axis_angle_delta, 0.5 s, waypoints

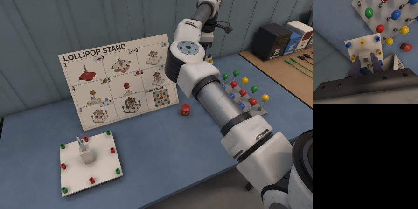R 784 -358 160, 1 0 -100, -73 68 -1, 30. Base. Camera 299 259 636, 56 -42 -72, -61 -79 -2

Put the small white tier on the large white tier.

position: -5.9 15.6 7.1; rotation: 0.05 0.06 1.00 6.4; gripper: 2.4
base: 0.0 0.0 0.0
